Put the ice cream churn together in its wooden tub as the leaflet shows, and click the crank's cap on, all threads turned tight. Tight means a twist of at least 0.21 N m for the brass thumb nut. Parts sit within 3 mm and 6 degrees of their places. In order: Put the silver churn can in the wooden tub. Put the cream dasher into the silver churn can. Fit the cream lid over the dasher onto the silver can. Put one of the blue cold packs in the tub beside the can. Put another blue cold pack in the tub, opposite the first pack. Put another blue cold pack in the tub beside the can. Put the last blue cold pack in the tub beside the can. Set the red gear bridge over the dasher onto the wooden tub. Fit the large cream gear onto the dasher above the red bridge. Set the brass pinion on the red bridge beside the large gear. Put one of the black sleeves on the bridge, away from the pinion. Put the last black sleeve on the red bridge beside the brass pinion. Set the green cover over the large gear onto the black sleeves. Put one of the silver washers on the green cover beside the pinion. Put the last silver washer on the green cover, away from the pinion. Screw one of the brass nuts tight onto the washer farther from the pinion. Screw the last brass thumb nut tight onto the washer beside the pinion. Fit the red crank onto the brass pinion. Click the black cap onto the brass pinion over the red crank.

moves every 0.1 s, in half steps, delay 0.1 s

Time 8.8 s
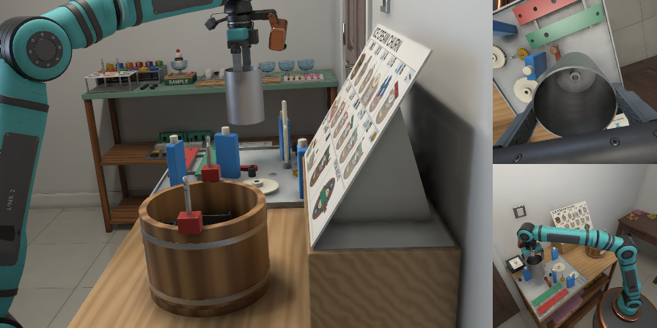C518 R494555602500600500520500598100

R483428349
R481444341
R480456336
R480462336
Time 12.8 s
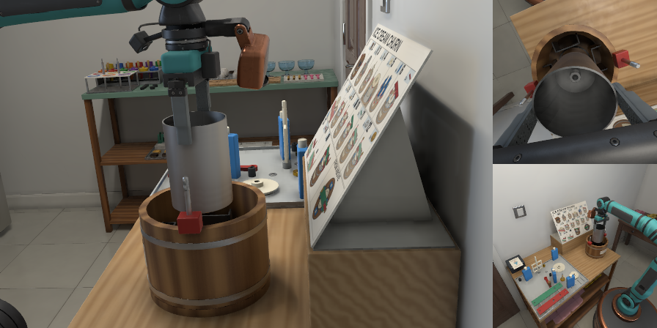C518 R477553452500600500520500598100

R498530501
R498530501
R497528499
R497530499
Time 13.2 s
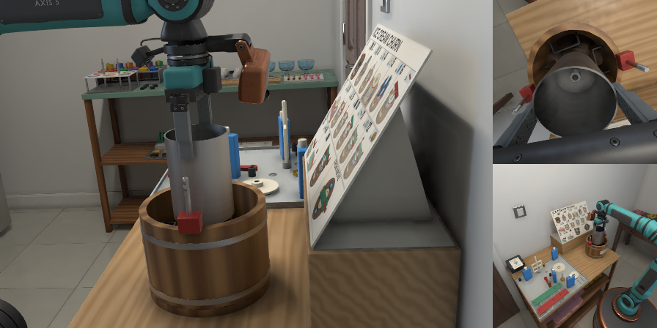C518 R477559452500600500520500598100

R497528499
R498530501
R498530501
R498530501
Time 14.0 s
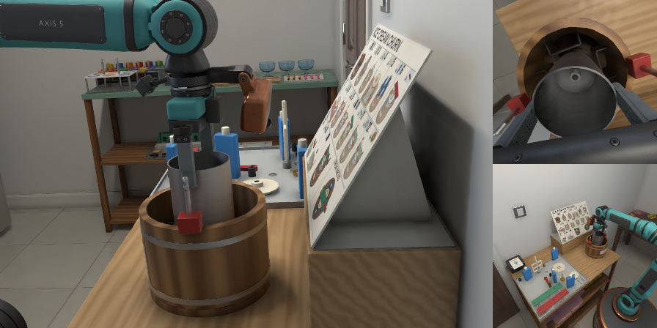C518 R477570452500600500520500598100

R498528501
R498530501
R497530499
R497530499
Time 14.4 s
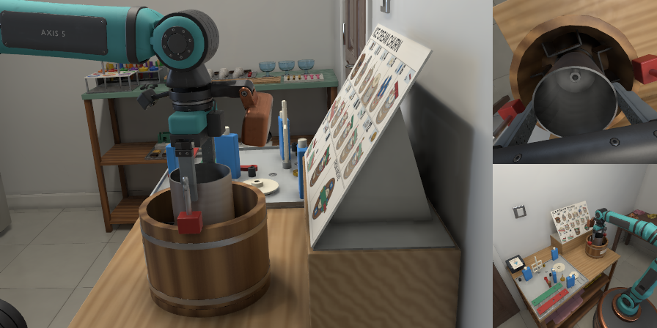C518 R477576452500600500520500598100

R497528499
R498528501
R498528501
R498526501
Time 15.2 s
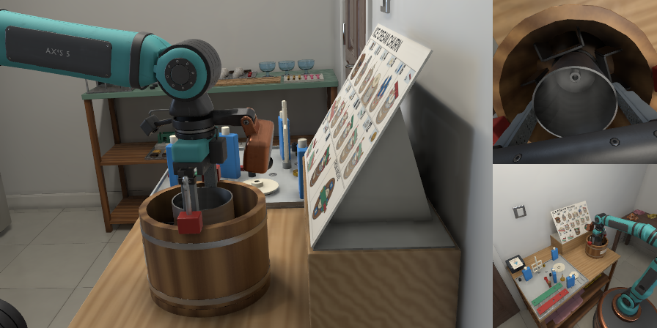C518 R477587452500600500520500598100

hold
R500500500499500498510
hold
hold
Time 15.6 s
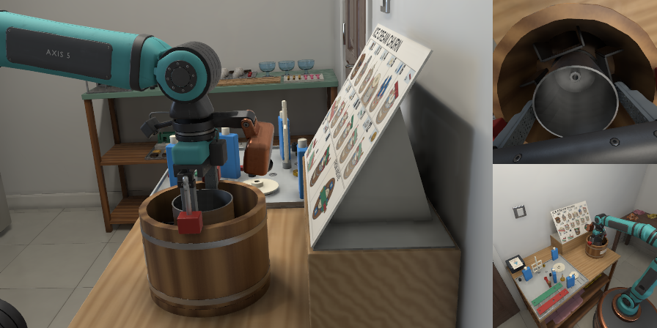C518 R477587452500600500520500598110

hold
R497492499
R497462499
R497424499
R498382501
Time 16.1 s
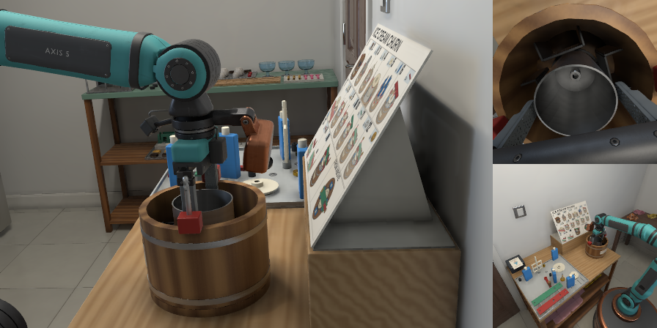C518 R477585452501600500520500598110

R498358504
R504350519
R509360541501498502500
R521404582
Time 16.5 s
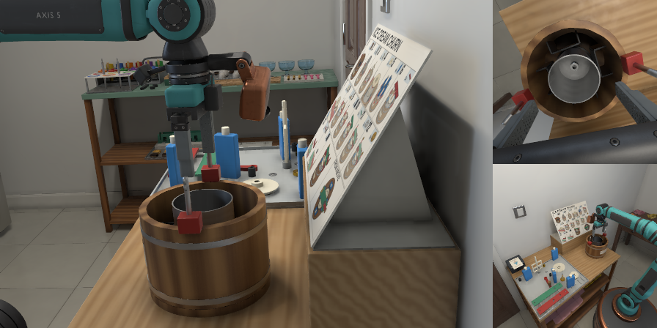C518 R477562453501600499520500598110

R533452619501496502500
R541492645500496500500
R544508654500496500500
R543512657500496500500
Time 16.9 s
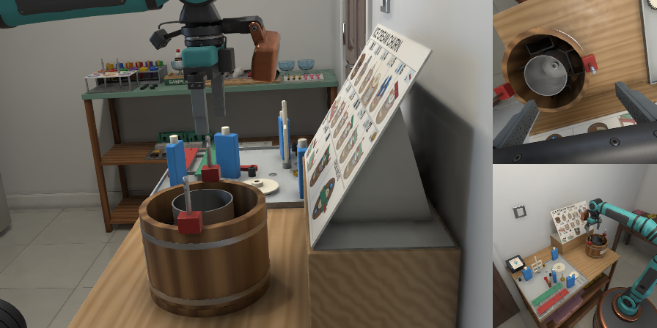C518 R483554472500600499518501598110

R543514657
R543514657502496499500
R543514657502496499500
R543514657502496499500
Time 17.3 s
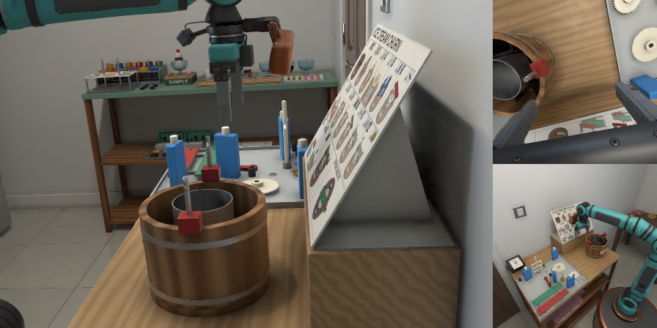C518 R491556497500600499516501599110

R543514657503496501500
R545514656503496501500
R545514656
R545516656502496499500
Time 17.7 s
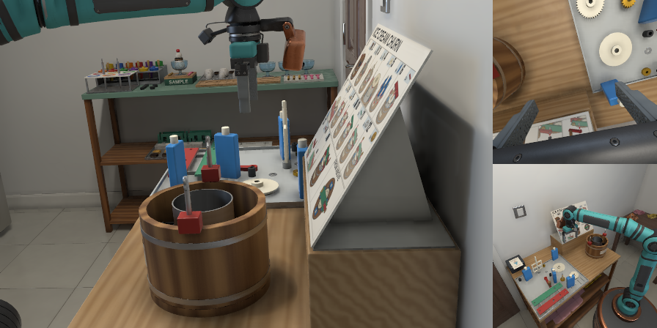C518 R499558523500600499513501599110

R543516657502496499500
R542514655502496499500
R542514655502496499500
R542514655502496499500
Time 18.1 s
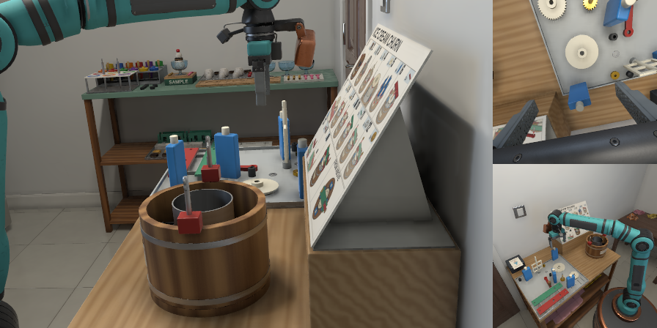C518 R507561549500600499511501599110

R542514655
R544514654502496499500
R543512648
R537510629501496502500
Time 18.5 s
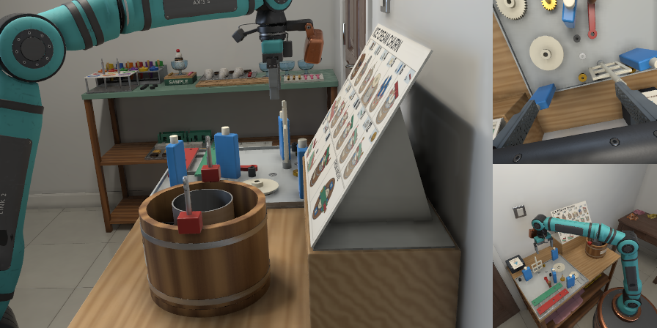C518 R515563575500600499509501600110

R527508600
R516504560
R504500528
R499496507502500499500
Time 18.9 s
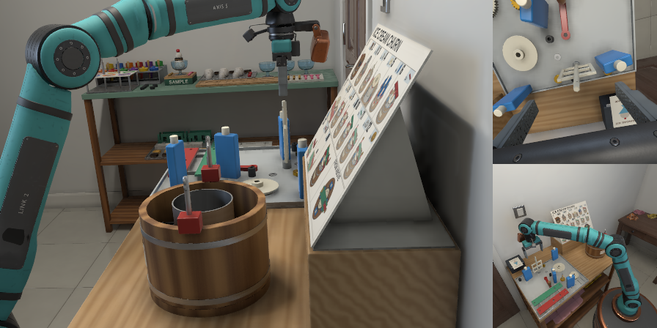C518 R520565591499600499507501600110

hold
R497498499
hold
R496508498500500500460
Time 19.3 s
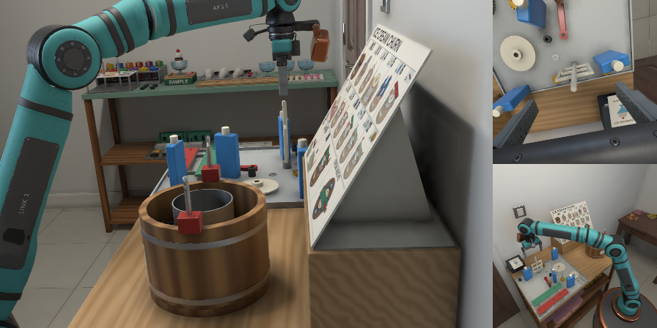C518 R520565592500600500507500600110

R496528498500500500460
R496544498500500500460
R496550498500500500460
R496544498500500500475
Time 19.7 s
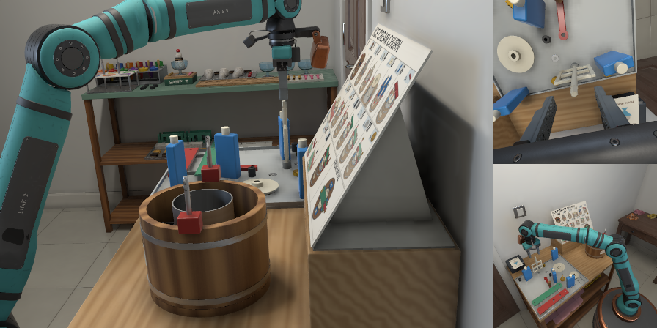C518 R520570591500600500507500600045

R498532497
R499520498
hold
hold
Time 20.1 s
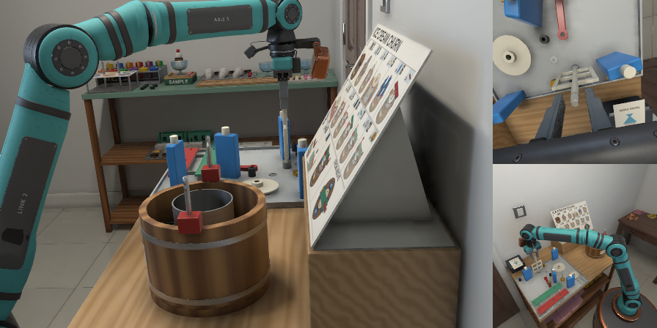C518 R520576591499600500507500600030

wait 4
R496496498
hold
hold
R496496498502500499470
hold
hold
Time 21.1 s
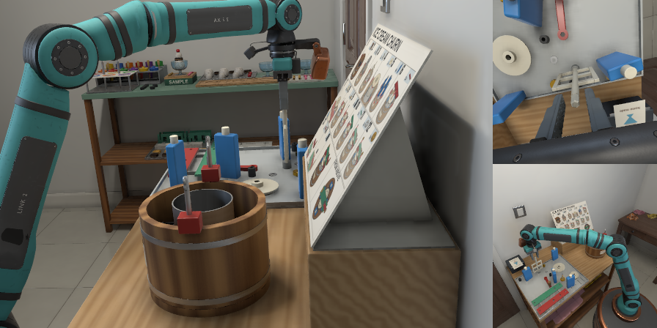C518 R520576591500600500507500600020

hold
R497476499
R497442499
R494400490
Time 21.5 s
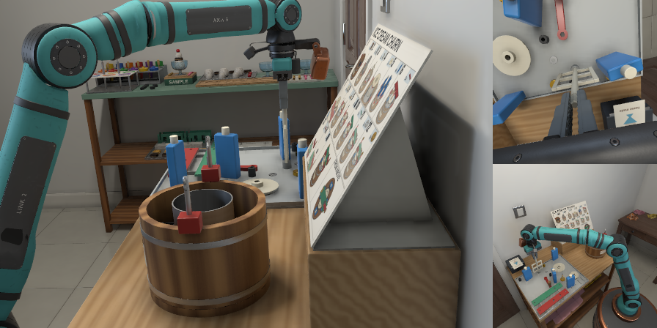C518 R520576591500600500507500600009

R489370472
R481364442
R472376410
R462402381
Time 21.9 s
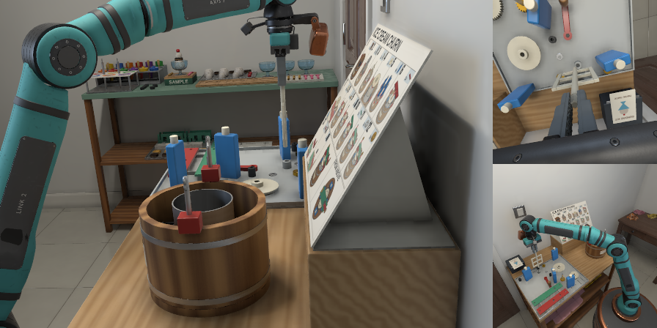C518 R519558588500600500507500600009

R456428362
R454446351
R452456348497500499500
R451458346
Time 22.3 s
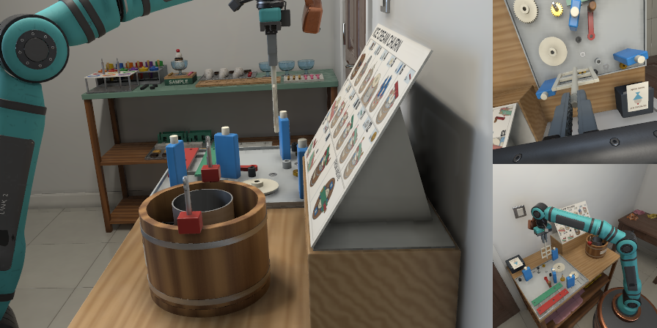C518 R512544566500600501507499600009

R451460346
R451460346
R453460345
R451460346
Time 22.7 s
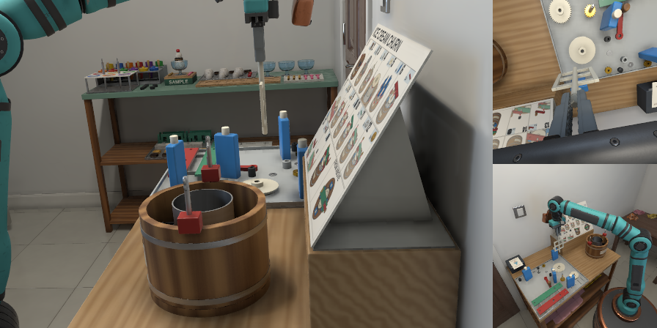C518 R504538541500600500507500600009

R451460346
R451460346
R454460347
R453460345
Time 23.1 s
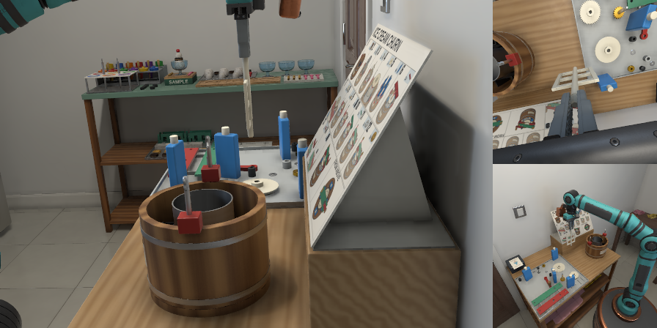C518 R496532516500600500507500600009

R453460345
R451460346
R451458346
R453464345
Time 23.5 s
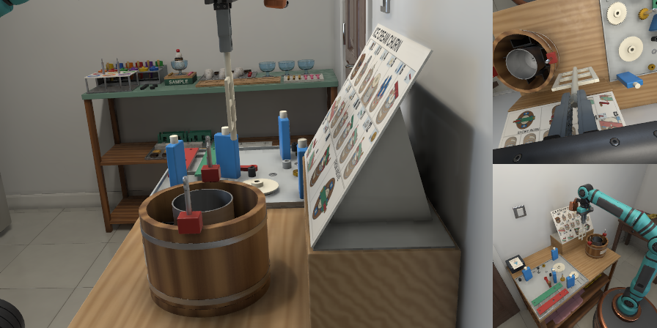C518 R489525490500600500508500600009

R452470343
R456502355
R461544370
R469580405
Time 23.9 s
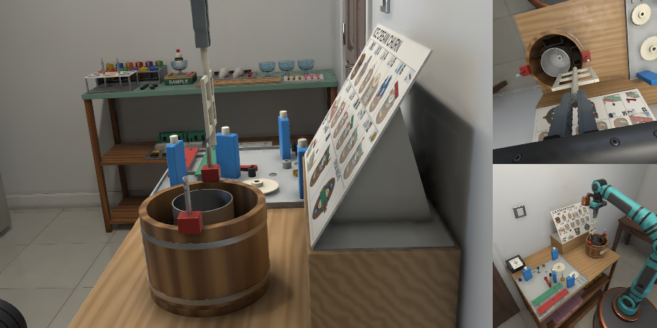C518 R481521465500600500508500600009

R483594443
R491578475
R498546492
hold
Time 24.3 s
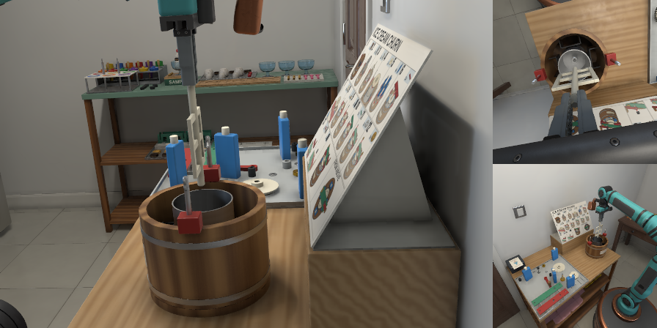C518 R477535452500600500507500600009

hold
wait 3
R498498501
R499498503
hold
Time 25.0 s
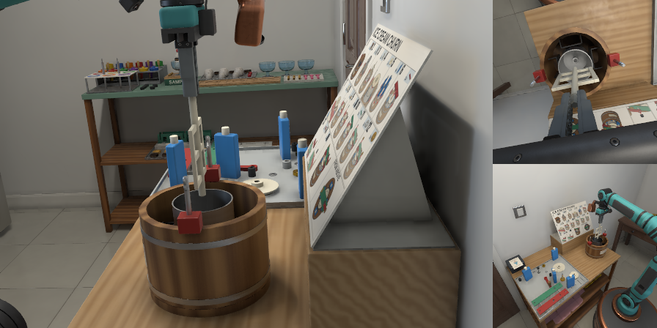C518 R477537452500600500507500600009

hold
hold
R497510499
R497520499
R496530500
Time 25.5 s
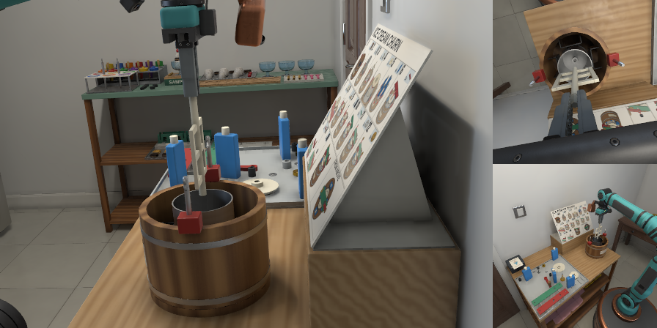C518 R477538452500600500507500600009

R497532502
R498534501
R498534501
R497534499
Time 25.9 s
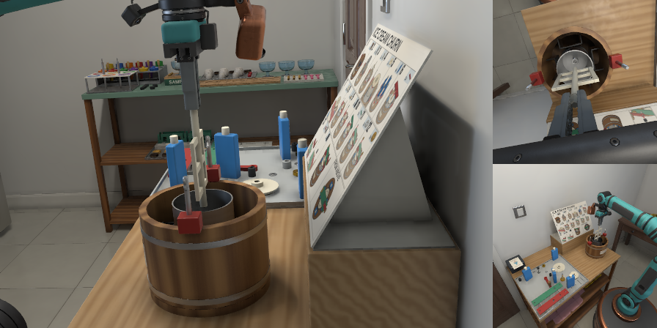C518 R477543452500600500507500600009

R497532499
R497532499
R497532499
R498534501
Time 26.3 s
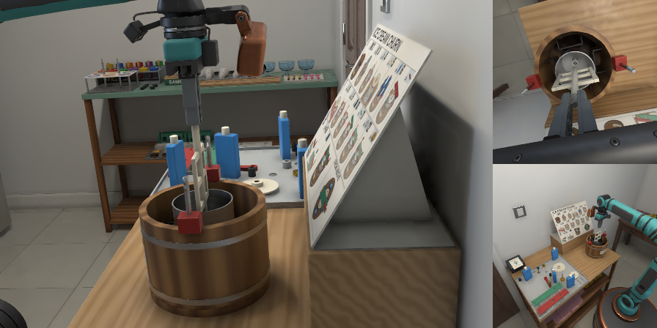C518 R477549452500600500507500600009

R498534501
R498532501
R497532499
R497532499501502502500
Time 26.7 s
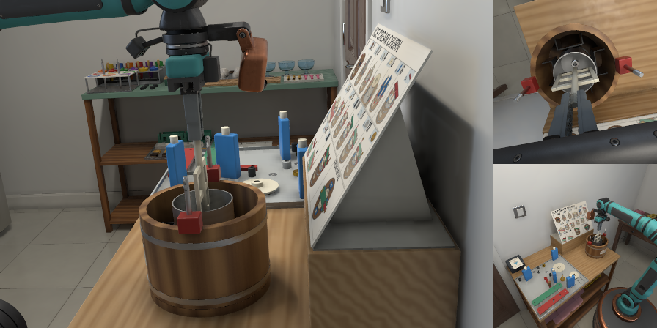C518 R477555452500600500507500600009

R497534499
R498534501
R498534501
R497530502
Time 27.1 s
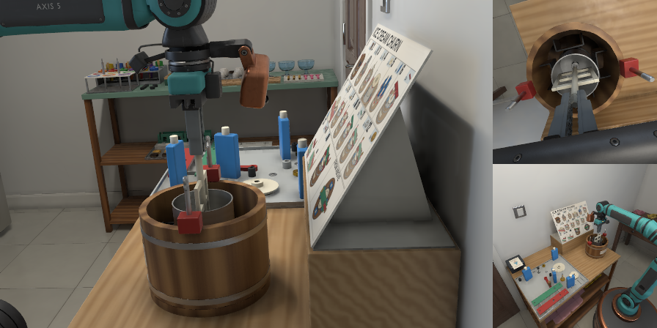C518 R477561452499600500508500600009

R497532499
R497534499
R497538499
R498538501
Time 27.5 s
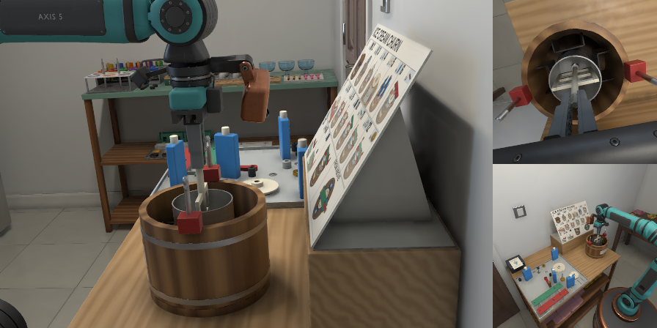C518 R477567452499600500508500600009

R498532501
R498522501
hold
hold
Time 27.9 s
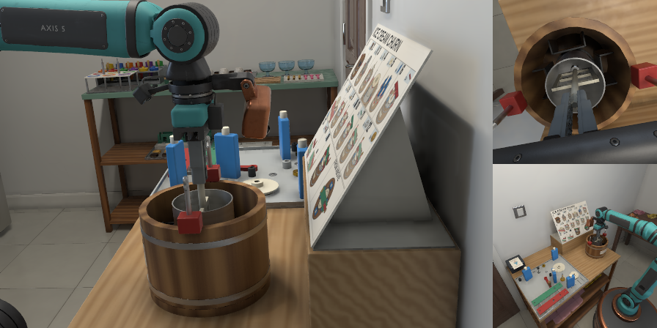C518 R477573452499600500508500600009

hold
R498500501502500499537
hold
R498498501
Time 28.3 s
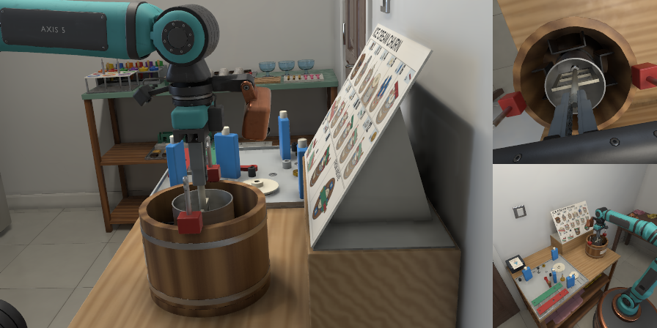C518 R477573452499600500508500600019

hold
R497496499
hold
R498480501
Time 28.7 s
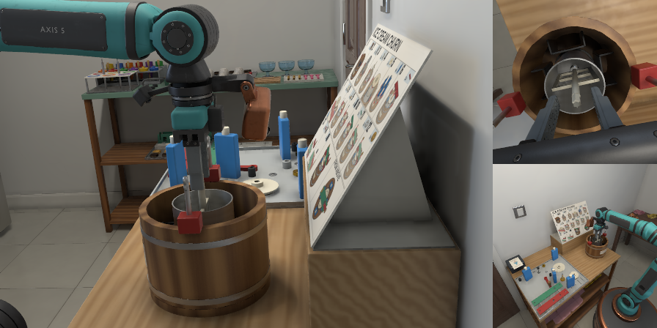C518 R477573452499600501508499600046

R499448503
R501412518500496500500
R506388543500494500500
R515398579500488500500
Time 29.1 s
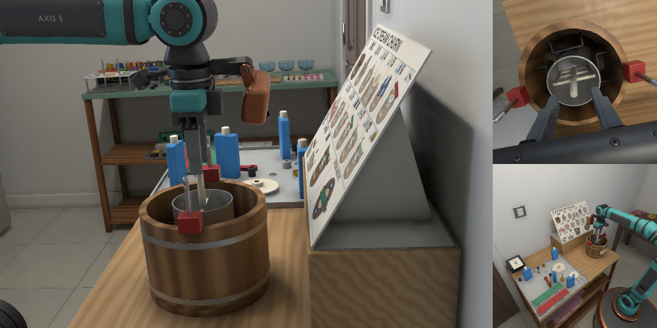C518 R477565453500600501507499600046

R523430613500484500500
R527470636500480500500
R528498650500480500500
R529512652500480500500
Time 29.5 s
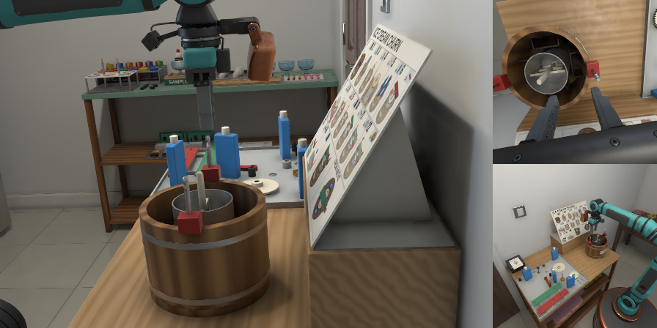C518 R481554471499600500498500600046

R530520653500480500500
R530522653502478499500
R530524653502478499500
R528524654502478499500
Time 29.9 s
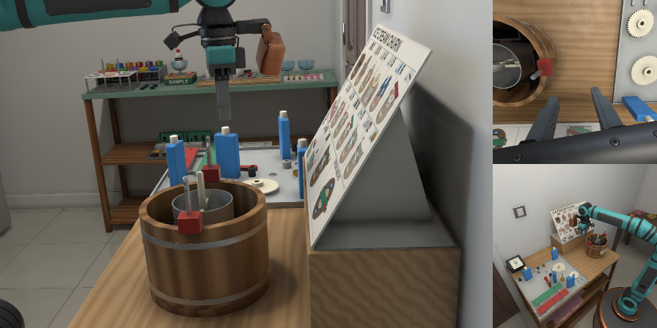C518 R487557496499600499486501599046

R530526653502480499500
R529530652502480499500
R529540647502480499500
R526556639502480499500
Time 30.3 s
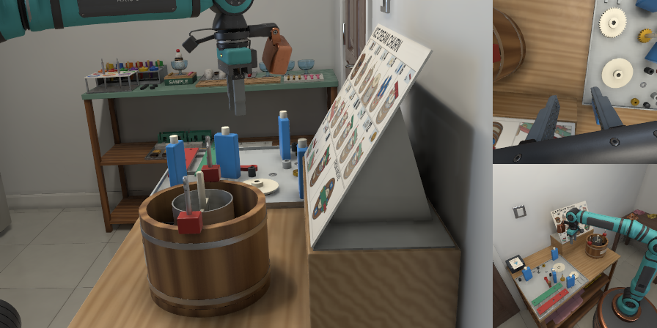C518 R492561522500600499475501597046

R526574630502482499500
R522596616503484501500
R518614600503486501500
R515630579502488499500
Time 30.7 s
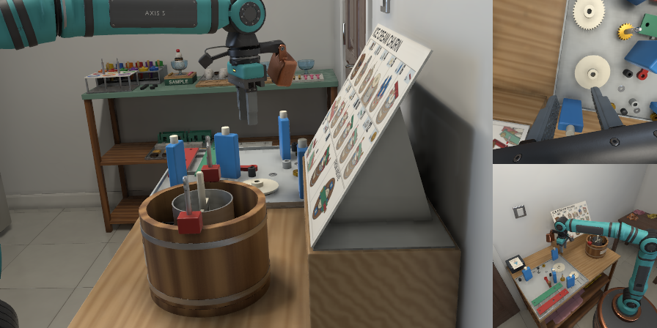C518 R497574543500600499465501594046

R509640557502492499500
R505636536502494499500
R502620520
R498586508
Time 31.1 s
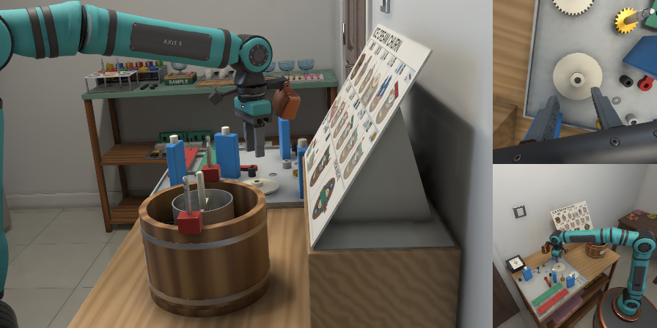C518 R499597553500600499460500592046

R498548504
hold
hold
hold
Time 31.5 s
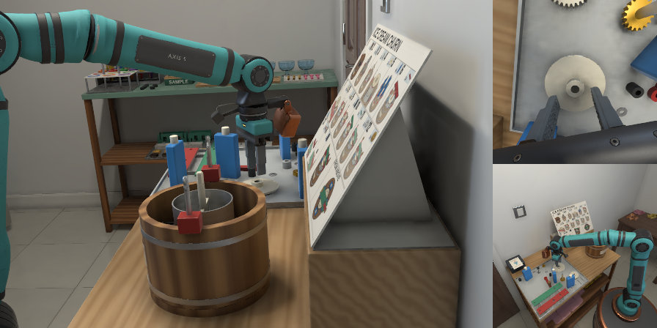C518 R499606554500600500460500592046

hold
hold
hold
R498496497
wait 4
R498522501
R497546502
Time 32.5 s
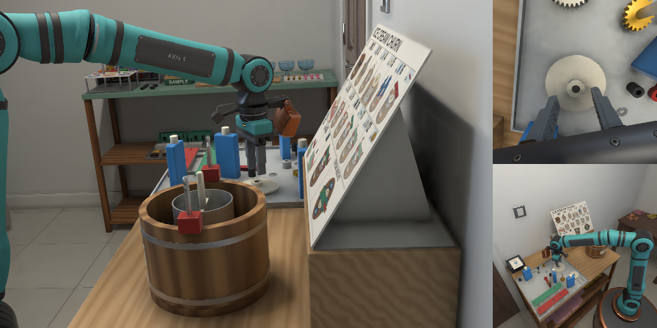C518 R499605553500600500460500592046

R497556502
R496544500
R497522499
hold
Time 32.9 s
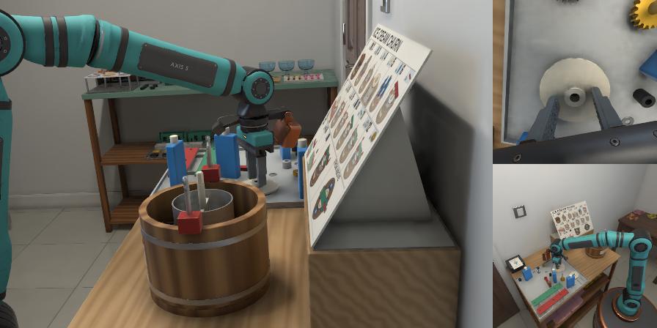C518 R499613554500600500460500592046

hold
hold
R497498499500500500460
R497498499500500500460
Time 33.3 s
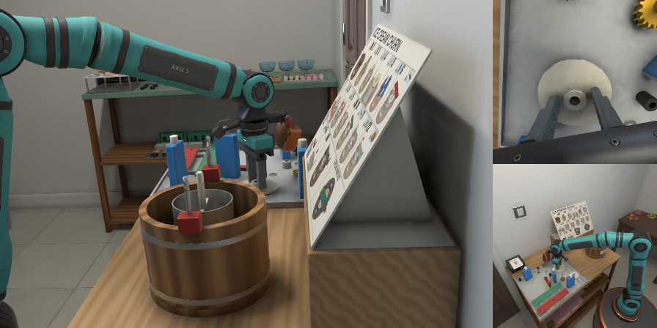C518 R499614554500600500460500592046

R497498499500500500469
hold
R497492499
R498462497
R497424495
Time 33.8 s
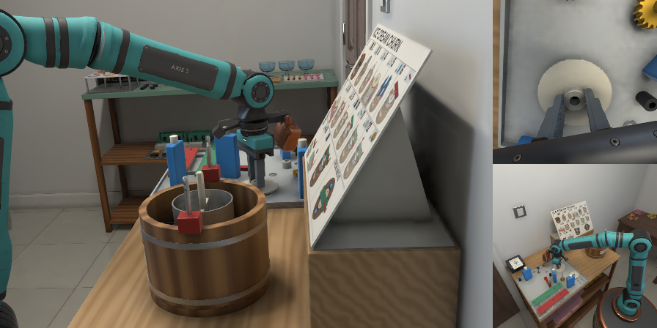C518 R499614554500600500460500592028

R495382487
R493358476
R489348460
R486350443
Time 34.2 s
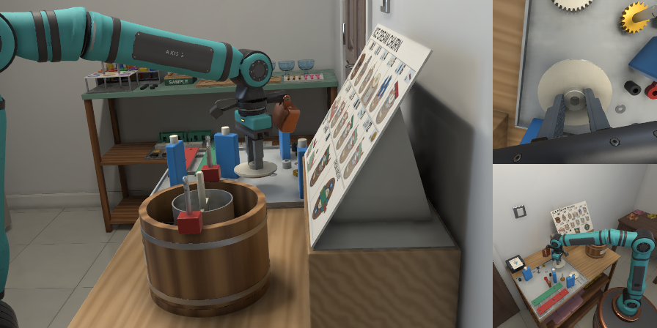C518 R499599552500600500460500592028

R483358425
R480372408
R475388392
R472402378
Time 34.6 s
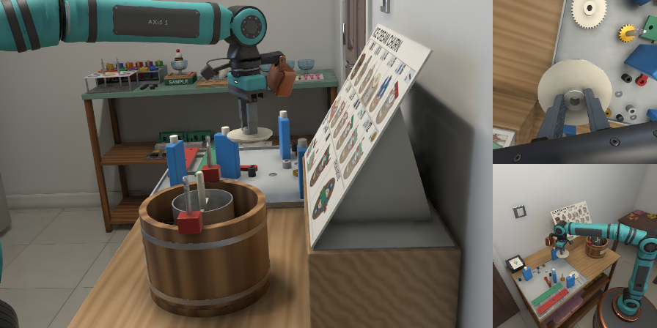C518 R497576541500600500460500592028

R469420366
R467434358
R468450350
R466460347
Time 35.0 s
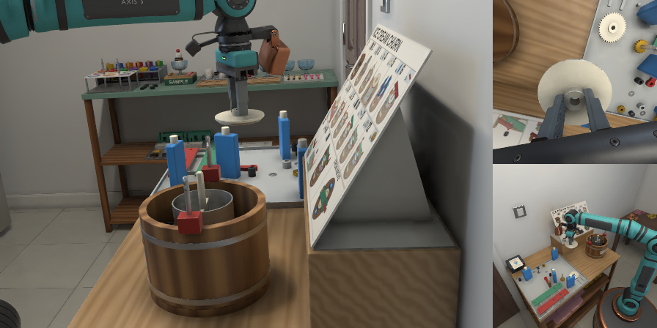C518 R492561520500600501460499592028

R466466344
R465470345
R466470344
R466472344
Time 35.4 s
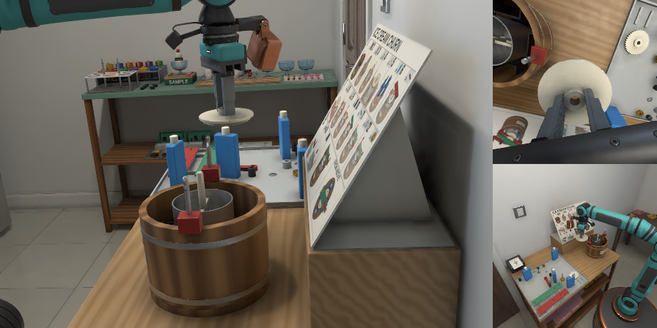C518 R486555495500600501460499592028

R466472344
R467478346
R469508357
R472542373
